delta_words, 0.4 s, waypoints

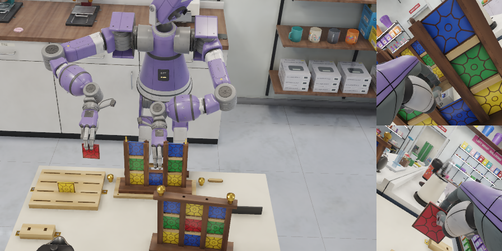R -324 1131 1430, 0 88 -48, -1 -48 -88, 0, tips 21 65 112, 21 77 126, 3 76 126, -10 38 59. L -73 1240 1469, 4 90 -43, -9 43 90, 12, tips 20 -64 112, 21 -85 125, 4 -97 125, -10 -38 59. Base. Camera 1367, 3 58 81, 100 -5 0

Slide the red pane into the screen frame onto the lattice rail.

R right 14 up 54 away 11 tipnear 1t501504498i500493499m500496499r500500500 L right 1 down 35 tipaway 0 close 12t500496498i500509499m500500500r500500500 B500500500
